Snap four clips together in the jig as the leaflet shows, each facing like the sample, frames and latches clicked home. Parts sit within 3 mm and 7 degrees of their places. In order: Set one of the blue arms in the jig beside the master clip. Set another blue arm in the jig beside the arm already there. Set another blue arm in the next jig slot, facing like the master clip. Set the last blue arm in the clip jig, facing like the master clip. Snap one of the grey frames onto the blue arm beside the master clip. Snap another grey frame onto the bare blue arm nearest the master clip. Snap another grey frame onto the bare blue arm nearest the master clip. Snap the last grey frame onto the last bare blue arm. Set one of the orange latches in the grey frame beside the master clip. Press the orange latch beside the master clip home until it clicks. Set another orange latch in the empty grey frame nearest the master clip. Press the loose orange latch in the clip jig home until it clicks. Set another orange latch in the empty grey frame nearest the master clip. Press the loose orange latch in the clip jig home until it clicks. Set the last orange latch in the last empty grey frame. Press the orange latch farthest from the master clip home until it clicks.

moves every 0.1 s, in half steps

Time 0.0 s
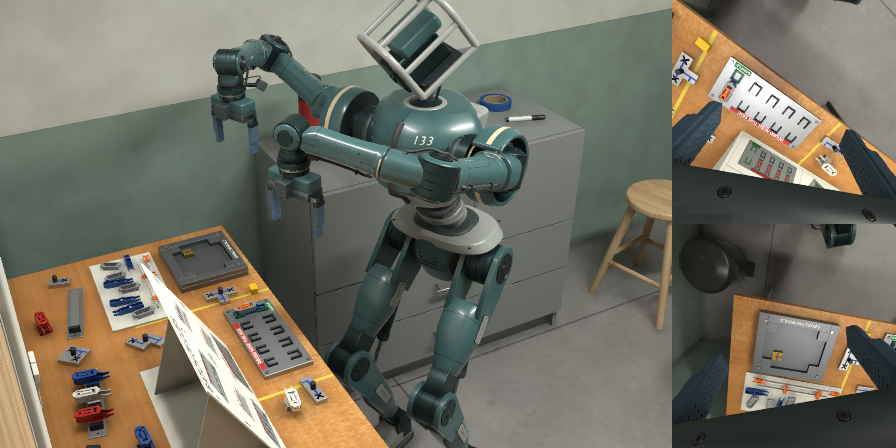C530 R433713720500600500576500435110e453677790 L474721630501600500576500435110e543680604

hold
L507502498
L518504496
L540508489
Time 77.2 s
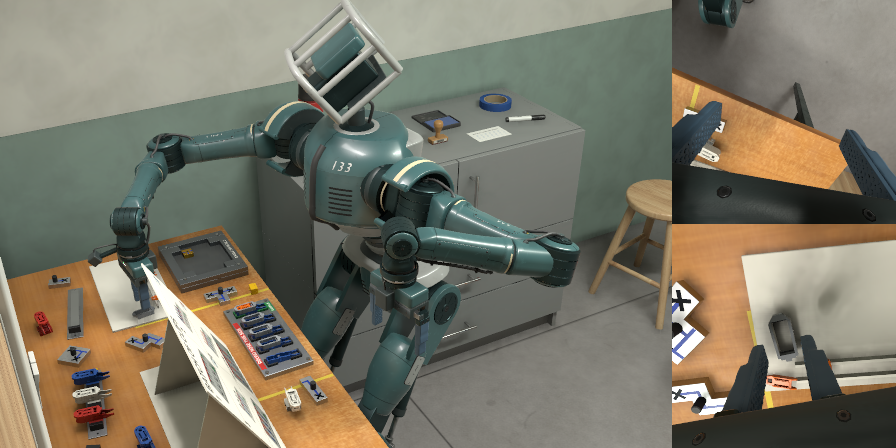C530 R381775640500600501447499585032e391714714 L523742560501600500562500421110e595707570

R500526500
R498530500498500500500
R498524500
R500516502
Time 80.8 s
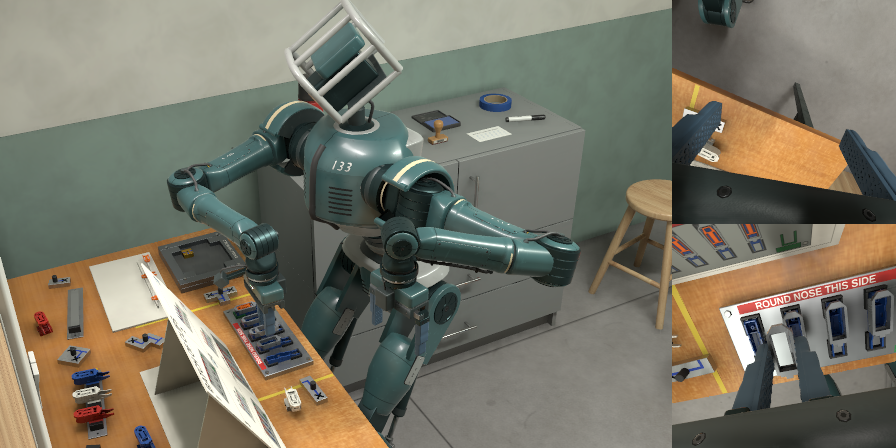C530 R457765598500600502457498590021e415712659 L523742560501600500562500421110e595707570

R526530462
R511534479
R504526490
R500516498
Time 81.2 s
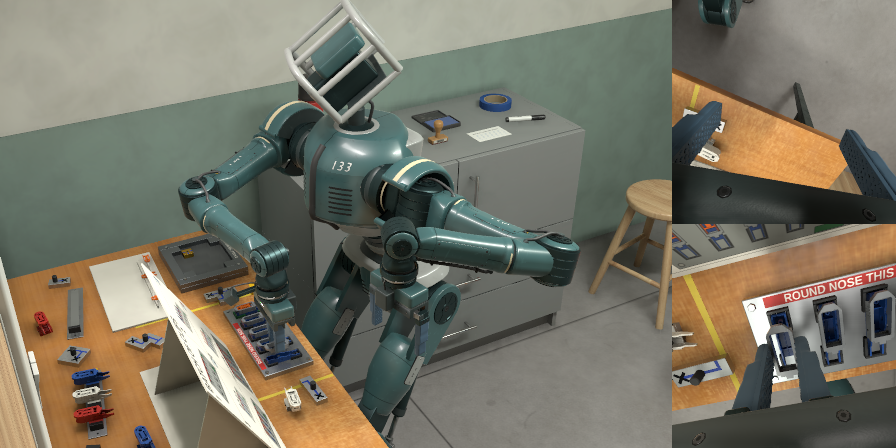C530 R461772592500600501457499590021e420715654 L523742560501600500562500421110e595707570

R500506500
hold
hold
R500506502
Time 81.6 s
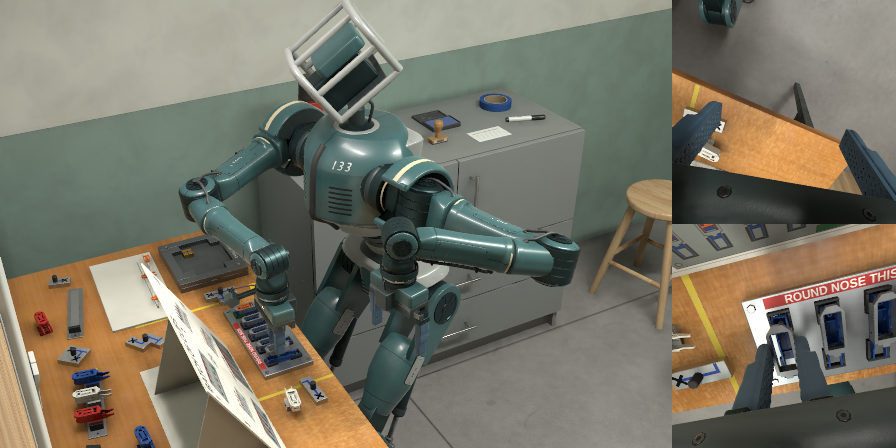C530 R461772592500600501457499590021e420715654 L523742560501600500562500421110e595707570

R500510502
R500514500
R500514500
R502514500
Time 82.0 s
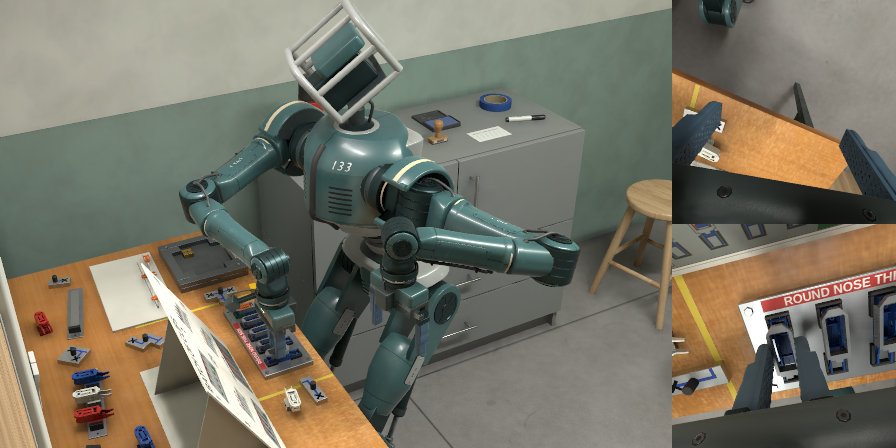C530 R461775592500600501457499590021e420717654 L523742560501600500562500421110e595707570

R500510500
R500508500
R500508500
hold
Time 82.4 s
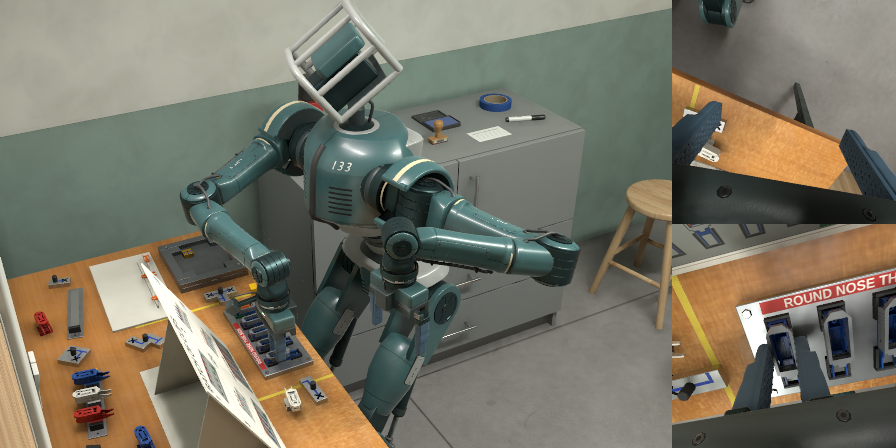C530 R461777592500600501457499590021e420718654 L523742560501600500562500421110e595707570

hold
R500506500502500500490
R500510502
R500516502
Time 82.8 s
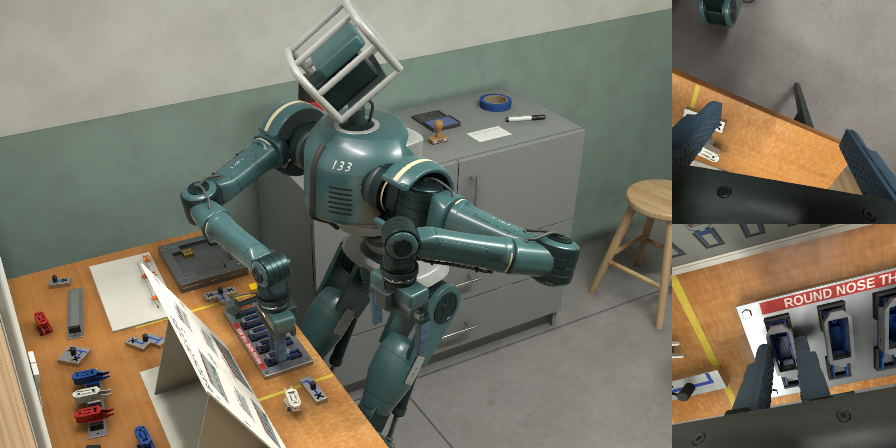C530 R461777592499600501457498590021e421718654 L523742561501600500562500421110e595707570

R497520504
R497526504
R497530504
R497532504
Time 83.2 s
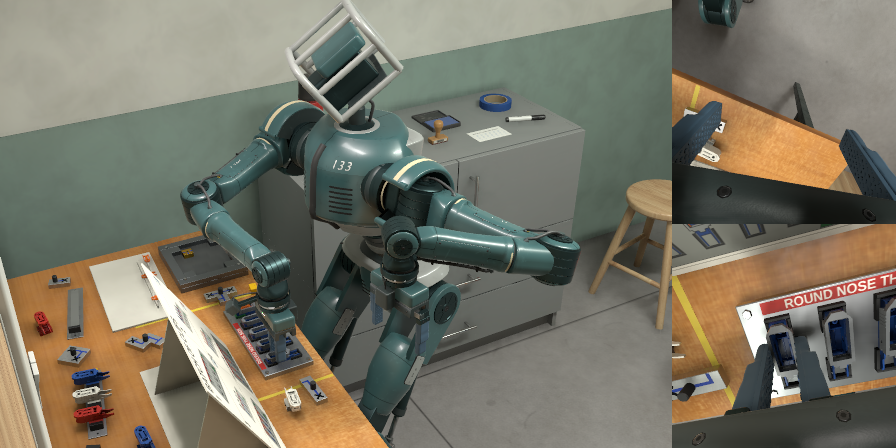C530 R461777592499600501457499590021e420718655 L523742561501600500562500421110e595707570

hold
hold
R501518504
R500506502502500498510
R500504502502500498508
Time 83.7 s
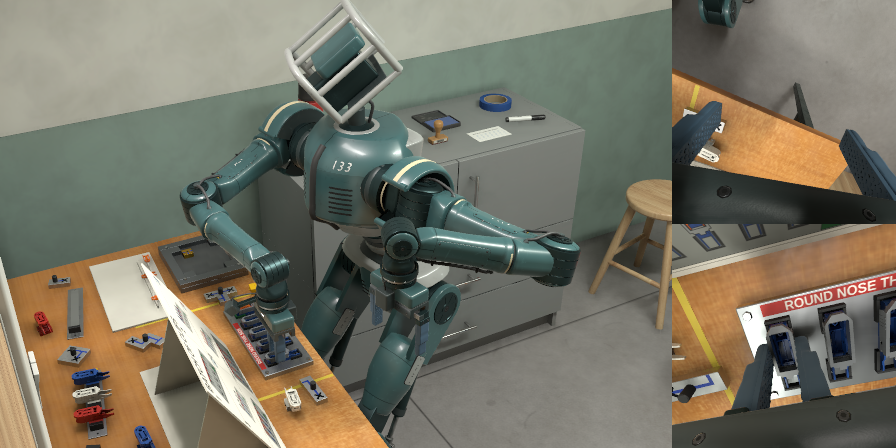C530 R460778592500600501457499590026e420718655 L523742560501600500562500421110e595707570

hold
hold
R500496498
R500486498
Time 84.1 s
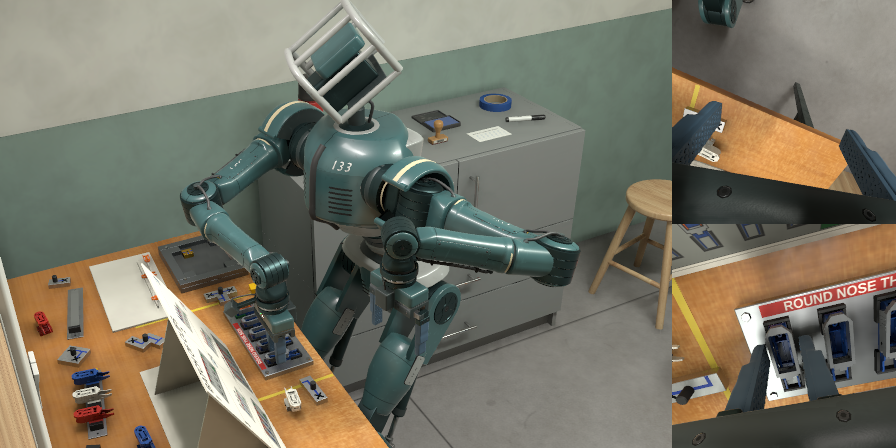C530 R460778592500600502457498590029e420718655 L523742560501600500562500421110e595707570

R498474502
R490462511
R481458519500500502495
R464462535
